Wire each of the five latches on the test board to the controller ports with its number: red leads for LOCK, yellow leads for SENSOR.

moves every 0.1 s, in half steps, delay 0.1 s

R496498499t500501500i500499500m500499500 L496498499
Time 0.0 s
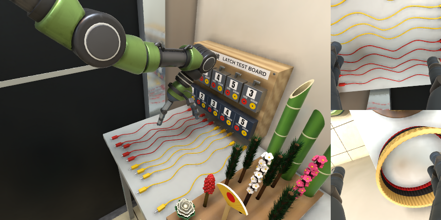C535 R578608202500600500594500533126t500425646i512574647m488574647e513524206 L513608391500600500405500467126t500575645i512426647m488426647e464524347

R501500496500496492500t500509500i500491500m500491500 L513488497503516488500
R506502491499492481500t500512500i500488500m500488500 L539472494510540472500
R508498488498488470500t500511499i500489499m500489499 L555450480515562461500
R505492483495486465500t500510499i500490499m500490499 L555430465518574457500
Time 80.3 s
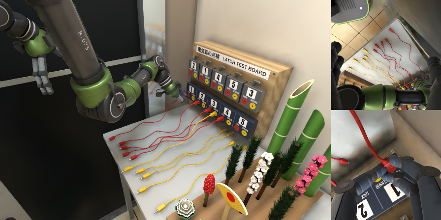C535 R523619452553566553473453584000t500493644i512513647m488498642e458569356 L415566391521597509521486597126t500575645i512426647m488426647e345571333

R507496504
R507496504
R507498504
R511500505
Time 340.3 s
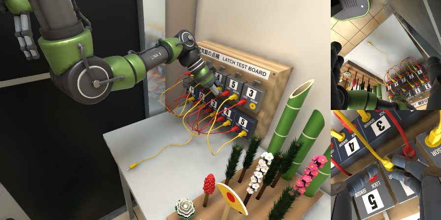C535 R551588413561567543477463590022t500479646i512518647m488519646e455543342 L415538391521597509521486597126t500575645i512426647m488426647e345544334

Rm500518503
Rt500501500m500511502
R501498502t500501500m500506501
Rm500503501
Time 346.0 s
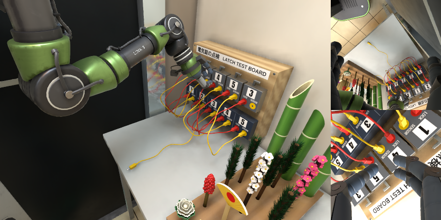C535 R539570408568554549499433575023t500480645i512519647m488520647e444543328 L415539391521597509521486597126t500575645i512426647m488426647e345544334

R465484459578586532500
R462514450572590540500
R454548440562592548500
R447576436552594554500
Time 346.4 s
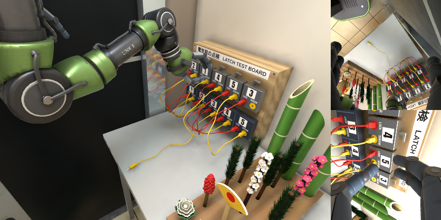C535 R533568400581549533542413526023t500480645i512519647m488520647e438542323 L415539391521597509521486597126t500575645i512426647m488426647e345544334

R437600435538592558500
R431612435525590561500
R425620440514584562500
R420622443506580560500
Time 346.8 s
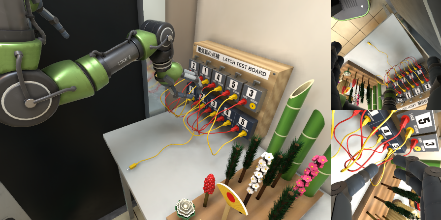C535 R522586388569572502570433476023t500480645i512519647m488520647e436542321 L415539391521597509521486597126t500575645i512426647m488426647e345544334

R414622450498576560500
R409618452492574560500
R402614457487574563500
R398610462481574563500
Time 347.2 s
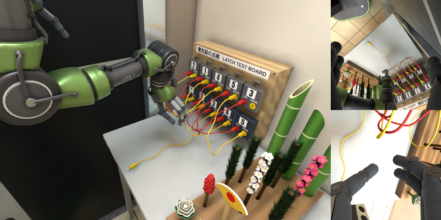C535 R508606380539589479572456446023t500480645i512519647m488520647e437542323 L415539391521597509521486597126t500575645i512426647m488426647e345544334

R393604467471574567500
R390598472464574571500
R392586477460570570500
R403576484459562566500
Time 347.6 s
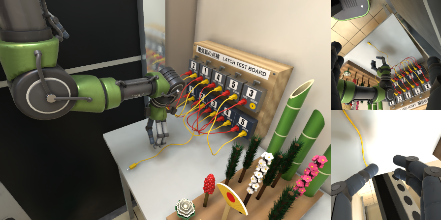C535 R489625373488590458555471422023t500480645i512519647m488520647e443543330 L415539391521597509521486597126t500575645i512426647m488426647e345544334

R425566486468544549500
R448556486479526532500
R470536488492512514500
hold
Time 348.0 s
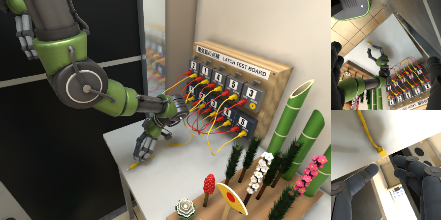C535 R474637371447569450540468414023t500480645i512519647m488520647e455544339 L415539392521597509521486597126t500575645i512426647m488426647e345544334

R495504495
hold
hold
R495508495500500500500i500498499
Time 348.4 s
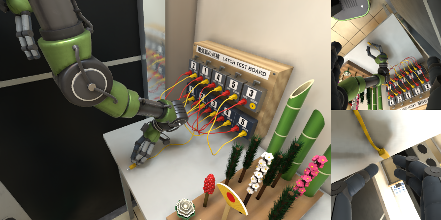C535 R472640370444567451539469413023t500480645i512519647m488520647e456544340 L415539391521597509521486597126t500575645i512426647m488426647e345544334

R492518490t500505498i500495498m500496499
R491524489500502500500t500503500i500497500m500497500
R494522492t500507498i500495499m500495499
R497516497t500516493i500487495m500487495
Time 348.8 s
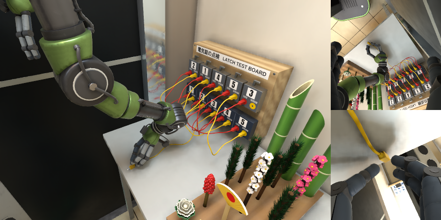C535 R471642369444567451539469413017t500483644i512516646m488517646e457543341 L415539391521597509521486597126t500575645i512426647m488426647e345544334

R499510498t500503501i500496500m500496500
R499506498t500494503i500503502m500499502
Rm500501503
Rm500497501
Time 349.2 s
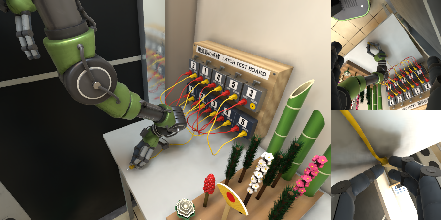C535 R471645368444567451538469413008t500487644i512513646m488511646e458543342 L415539391521597509521486597126t500575645i512426647m488426647e345544334

Rm500495500
Ri500501500m500495500
R498500499t500499501i500498500
Rt500514494i500487495m500489494
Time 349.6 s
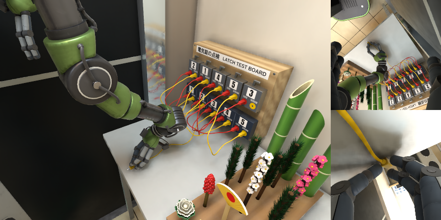C535 R471645368444567451538469413008t500486644i512515647m488507647e458543342 L415539391521597509521486597126t500575645i512426647m488426647e345544334

Rt500526485i500476489m500479488
Rt500527484i500476488m500479488
Rt500517491i500478490m500489494
Rt500510496i500482492m500495498
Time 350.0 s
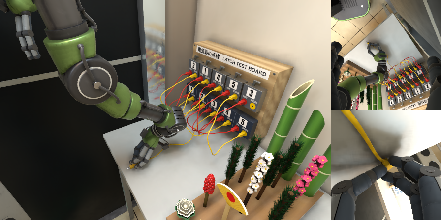C535 R471645368444567451538469413000t500493641i512512646m488497642e458543342 L415539391521597509521487597126t500575645i512426647m488426647e345544334

Rt500507498i500484494m500497499
Rt500508497
Rt500509496i500484493
Rt500514493i500481491m500493496
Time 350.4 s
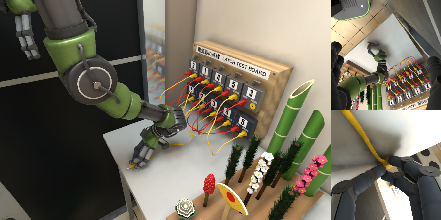C535 R471645368444567451538469413000t500492643i512512647m488498643e458543342 L415539391521597509521486597126t500575645i512426647m488426647e345544334

Rt500515492i500480490m500492495
R499498498t500517492i500479490m500491495
R501484498501498498500t500518491i500477489m500490494
R504466499504496495500i500477488
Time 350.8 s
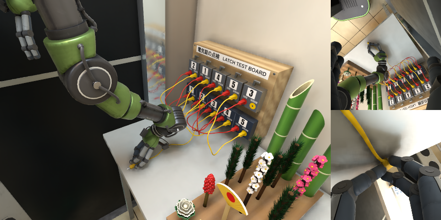C535 R471645368444567451538469413000t500493642i512512646m488497642e458543342 L415539391521597509521486597126t500575645i512426647m488426647e345544334

R527448499517486478500t500513494i500480490m500493496
R554436500532474459500t500508497i500483493m500496499
R582426502543460441500t500510496i500481492m500495498
R603416503548448430500t500515493i500479490m500492496
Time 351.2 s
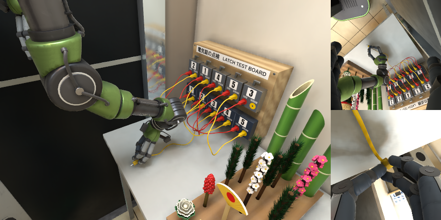C535 R476638369456577454541472413000t500492643i512512647m488498643e449544335 L415539392521597509521487597126t500575645i512426647m488426647e345544334

R613404504543442427500t500518490i500476488m500489493
R617396505537440427500t500521488i500474486m500487492
R614388506528442429500t500524485i500471483m500485490
R611384505521442431500t500526483i500468481m500483488
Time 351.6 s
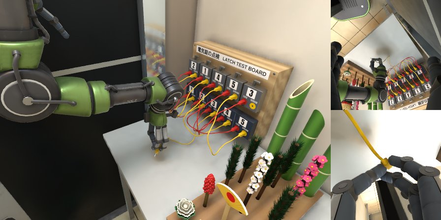C535 R496622370505596472557474422000t500493642i512512647m488497642e434542325 L415539391521597509521486597126t500575645i512426647m488426647e345544334

R603380503512444433500m500484489
R597376502506444433500m500484489
R592372498498442433500t500525485
R590370498491440433500
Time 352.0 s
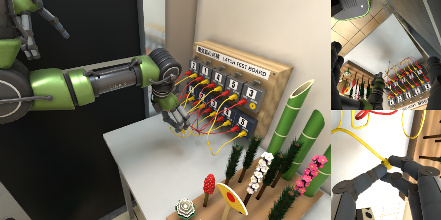C535 R515601372550586492567455440000t500493642i512512647m488495641e426539321 L415539391521597509521486597126t500575645i512426647m488426647e345544334

R586368495481436433500
R583370494471432432500
R575380491458426433500
R569394490445420435500
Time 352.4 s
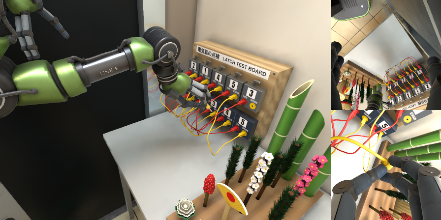C535 R532578372580559511560425471000t500493642i512512647m488495641e422538321 L415539391521597509521486597126t500575645i512426647m488426647e345544334

R559422489435418443500i500467480
R547454488424418452500
R535496485416418465500
R528528483411418476500
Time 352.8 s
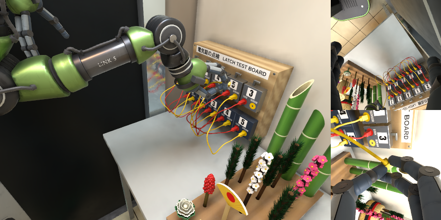C535 R544562371584537539525409533000t500493642i512512647m488495641e422539326 L415539391521597509521486597126t500575645i512426647m488426647e345544334

R523560477410420488500
R519584476412424497500
R525586486429440501500
R533578501449460505500
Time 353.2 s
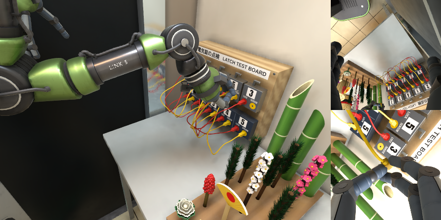C535 R548571368568553551494435576000t500493642i512512647m488495641e427541329 L415539391521597509521486597126t500575645i512426647m488426647e345544334

R543560516472478503500
R551546526t500521488i500469481m500487491
R554536531498498501500t500524486i500466479m500484490
R551532533t500520489i500469482m500487492
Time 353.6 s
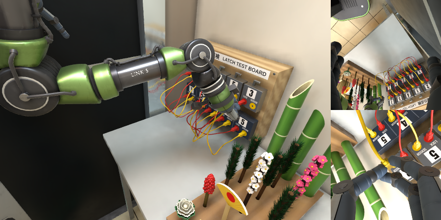C535 R555583370557566549479454586000t500493642i512512647m488495641e437543332 L415539391521597509521486597126t500575645i512426647m488426647e345544334

R537522523t500515493i500473485m500492495
R518510511t500510497i500478489m500496498
Rt500507498i500480490m500498499
hold
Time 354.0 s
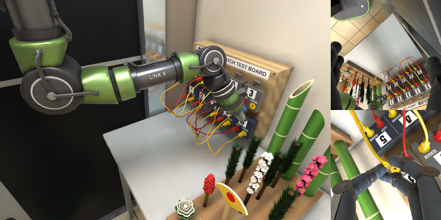C535 R562588375557566549479453586000t500492643i512512647m488496642e445544334 L415539391521597509521486597126t500575645i512426647m488426647e345544334

Rt500509496i500481490
Rt500511496m500496498
hold
R506500502
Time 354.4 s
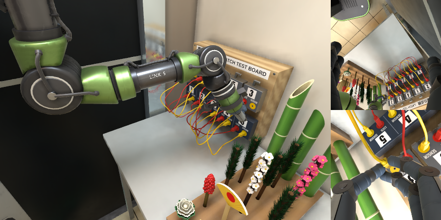C535 R562588375557566549480453586000t500491644i512511646m488496643e445544334 L415539391521597509521486597126t500575645i512426647m488426647e345544334

R517498507501502498500
R528498512
R531498515501502498500
R527498514
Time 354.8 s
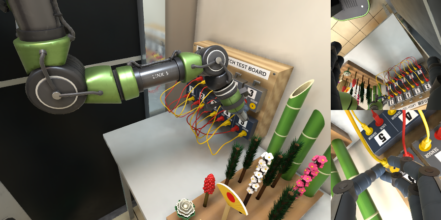C535 R565588376558566549480453586000t500491644i512511646m488496643e448544335 L415539391521597509521486597126t500575645i512426647m488426647e345544334

R520498512
R512496508
R509498505
R508496502
